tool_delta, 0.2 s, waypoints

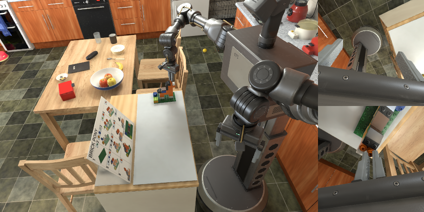R 11 909 1201, -1 100 0, -76 -1 65, 8. L 203 616 410, 0 100 0, -82 0 57, 110. Base. Camera 1078, -6 69 72, 100 8 0

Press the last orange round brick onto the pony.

R500499499500500500492 L500499500500500500500 B500500500
